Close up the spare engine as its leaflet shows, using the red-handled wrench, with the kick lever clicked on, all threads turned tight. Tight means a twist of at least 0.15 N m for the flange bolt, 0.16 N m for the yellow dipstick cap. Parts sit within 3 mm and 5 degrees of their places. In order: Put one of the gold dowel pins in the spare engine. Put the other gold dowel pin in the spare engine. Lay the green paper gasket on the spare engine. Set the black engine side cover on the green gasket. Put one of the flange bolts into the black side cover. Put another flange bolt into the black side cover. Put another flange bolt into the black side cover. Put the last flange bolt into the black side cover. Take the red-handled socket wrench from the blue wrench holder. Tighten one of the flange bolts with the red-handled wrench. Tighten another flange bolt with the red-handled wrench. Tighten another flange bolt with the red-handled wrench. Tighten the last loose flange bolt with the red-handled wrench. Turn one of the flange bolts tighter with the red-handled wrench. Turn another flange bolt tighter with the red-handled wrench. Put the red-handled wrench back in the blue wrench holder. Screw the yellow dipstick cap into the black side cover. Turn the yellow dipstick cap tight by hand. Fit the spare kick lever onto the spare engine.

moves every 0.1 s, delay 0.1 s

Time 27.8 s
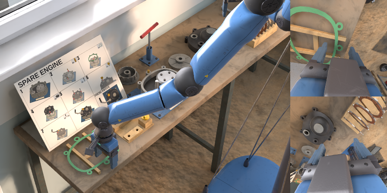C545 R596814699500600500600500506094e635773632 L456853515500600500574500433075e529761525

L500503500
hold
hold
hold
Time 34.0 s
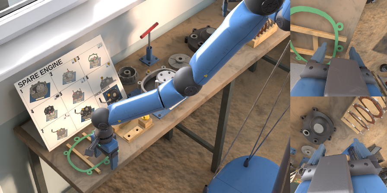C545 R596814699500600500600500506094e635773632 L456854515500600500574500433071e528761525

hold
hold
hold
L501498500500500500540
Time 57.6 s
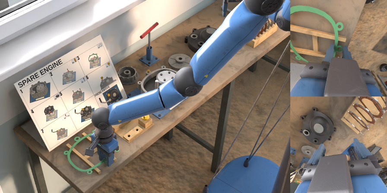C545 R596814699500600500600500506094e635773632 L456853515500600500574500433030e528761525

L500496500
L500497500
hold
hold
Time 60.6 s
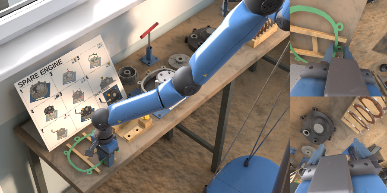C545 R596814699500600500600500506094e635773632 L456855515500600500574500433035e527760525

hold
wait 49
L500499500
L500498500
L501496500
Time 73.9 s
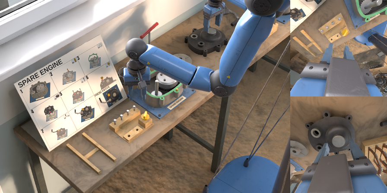C545 R572838707500600500577500564068e622767645 L485814561500600500600500507038e559773537

R500514501
R500515500
R500513499
R501507499
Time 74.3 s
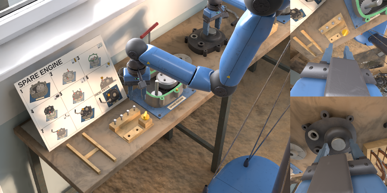C545 R572844708500600500577500563068e621767646 L485814561500600500600500507038e559773537

R501502500
hold
R500499500500500500460
R500499500500500500460
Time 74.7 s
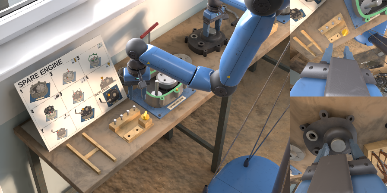C545 R573845708500600500577500564068e621766647 L485814561500600500600500507038e559773537

R500500500500500500460
R500500500500500500460
R500500500500500500460
R500500500500500500490
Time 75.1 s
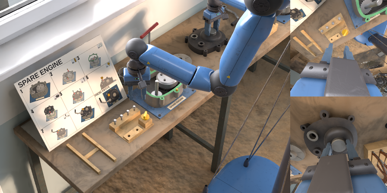C545 R572845708500600500577500564047e621766647 L485814561500600500600500507038e559773537

R500500500500500500490
R500500500500500500490
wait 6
R499500500
hold
hold
R499493500
R499485500
R500477501
R499472498
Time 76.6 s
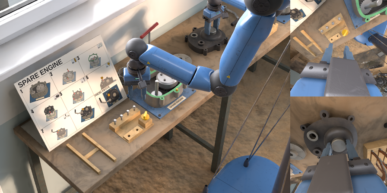C545 R572842708500600500577500564047e621767646 L485814561500600500600500507038e559773537

R492472487500499500500
R485475476
R481480469500499500500
R478483467
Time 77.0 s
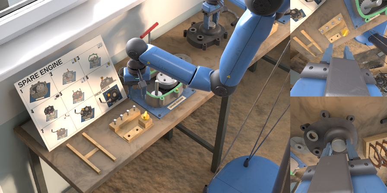C545 R569831702500600500577500564047e622768642 L485814561500600500600500507038e559773537

R478485465500499500500
R478486465500498501500
R478487465
R478487464
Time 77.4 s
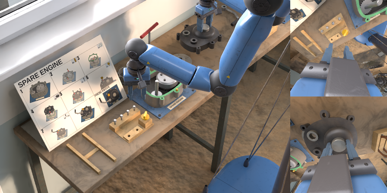C545 R559825687500600501575499566047e621770635 L485814561500600500600500507038e559773537

R477487464499499500500
R477488465499498500500
R477488465
R477488465500499501500
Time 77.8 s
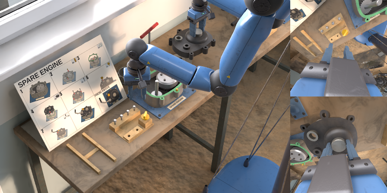C545 R549820671500600500574499567047e618770631 L485814561500600500600500507038e559773537

R477488464
R478488464500499501500
R478488465499498501500
R477488465499498500500
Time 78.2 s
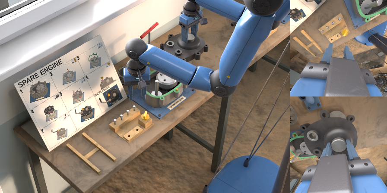C545 R539816655500600501573499568047e614769627 L485814561500600500600500507038e559773537

R477489464
R477489464500499501500
R477490464
R477490464499499501500
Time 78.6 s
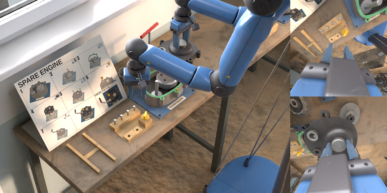C545 R529812639500600501572499570047e606767623 L485814561500600500600500507038e559773537

R478491464499498500500
R478493465
R481498471500499501500
R487501479
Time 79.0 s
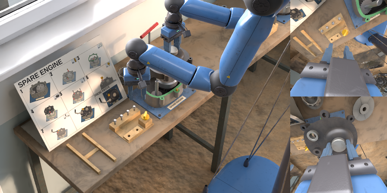C545 R519809623500600500570500571047e598762618 L485814561500600500600500507038e559773537

R494501489
hold
R501498500
hold
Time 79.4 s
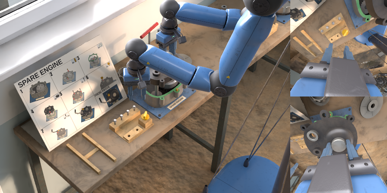C545 R515810616500600501570500571047e595761616 L485814561500600500600500507038e559773537

hold
hold
hold
hold
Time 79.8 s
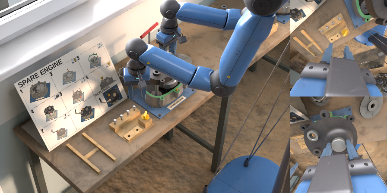C545 R515810617499600501570500571047e595761616 L485814561500600500600500507038e559773537

hold
R501503500
R502510500
R501516500
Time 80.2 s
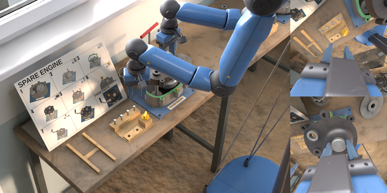C545 R515811617499600501570500571047e595761616 L485814561500600500600500507038e559773537

R501520500
R501521500
R500520500
R500517500
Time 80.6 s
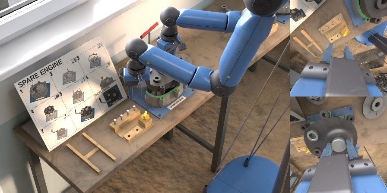C545 R516820617499600500570500571047e596761616 L485814561500600500600500507038e559773537

R500513500
R501507500499500501500
R501502500
R500499500
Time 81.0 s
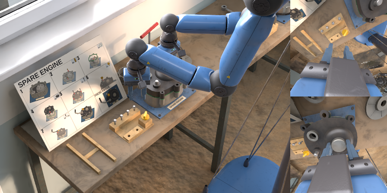C545 R516827617499600500570501571047e596761616 L485814561500600500600500507038e559773537

R500499500
R500500500500500500500
hold
R500500500
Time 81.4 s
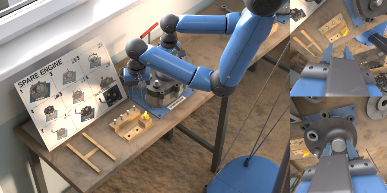C545 R515827617499600500570500571047e596761616 L485814561500600500600500507038e559773537

hold
hold
R500498500500500500500
hold
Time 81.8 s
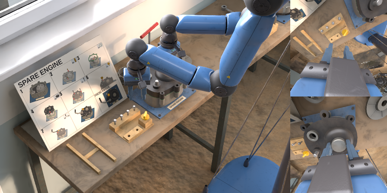C545 R515827617499600500570500571047e595761616 L485814561500600500600500507038e559773537

hold
hold
R500500500500500500517
hold
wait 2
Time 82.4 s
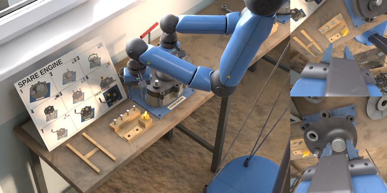C545 R515827617499600500570500572047e595761616 L485814561500600500600500507038e559773537

hold
hold
hold
hold
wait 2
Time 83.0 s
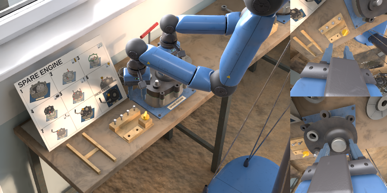C545 R516827617499600500570500572064e595761616 L485814561500600500600500507038e559773537

R501500500
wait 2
R501490500 L499507508500505500495
R502480502499501500500 L496516518500510500485
R511480511499504500500 L494526527500515500500
R521484522500509500500 L494534532500519501485
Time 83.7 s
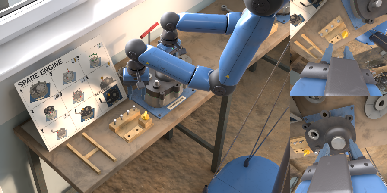C545 R516823617499600500570501571064e596761616 L484818564500600500600500499037e558773538

R531488532500512500500 L495539532500520501500
R538491538500514500500 L495539528500519500500
R542494540500515500500 L497532518500515500500
R542495541500515499500 L499522508501511501500
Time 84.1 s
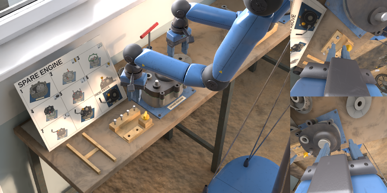C545 R528817630499600500581501558064e608768620 L481834578501600499596499470022e553771543

R542496541501515499500 L500511503
R541496540501515499500 L500503500
R541497540500515499500 L500500499500500500500
R541498541500514499500
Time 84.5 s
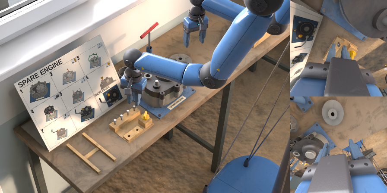C545 R547815648499600500593501538064e622772623 L481841580500600500592500461022e552771544

R541498542500514500500
R542498542501515500500
R542498541501515499500
R541498541500515499500
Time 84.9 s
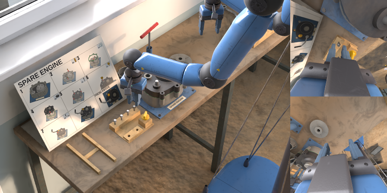C545 R565814667499600500599501516064e631774625 L481841580500600500592500461022e552771544

R541498541500515499500
R541499541501515499500
R540499541501514499500
R537500538500513499500
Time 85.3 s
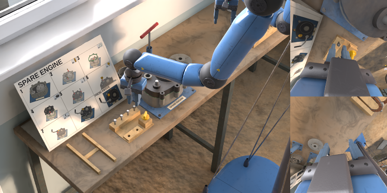C545 R583813685499600500600501493064e635774627 L481841580500600500592500461022e552771544

R529502530500511500500
R520503521501507500500
R510502510501504499500
R503500503
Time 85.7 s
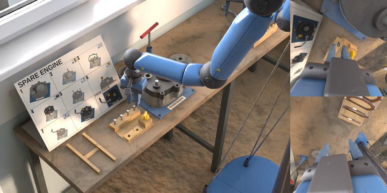C545 R596814699499600500597501477064e636774631 L481841580500600500592500461022e552771544

hold
hold
hold
hold
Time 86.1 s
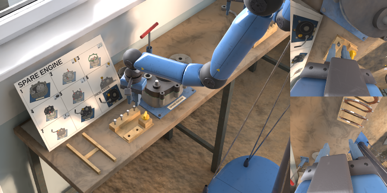C545 R597814699500600500597500476064e636773632 L481841580500600500592500461022e552771544

L500510500
L500519499500500500478
L500514499
hold
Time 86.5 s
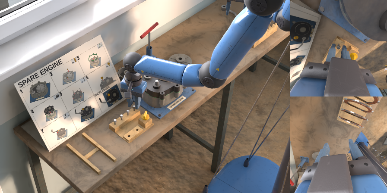C545 R597814699500600500597500476064e636773632 L481846580500600500592500461022e551771545

hold
hold
hold
L501500500
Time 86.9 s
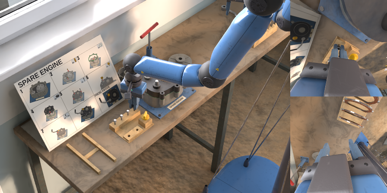C545 R597814699500600500597500476064e636773632 L481846580500600500592500461009e551770545

hold
hold
L500486500
L500470500
L501454502
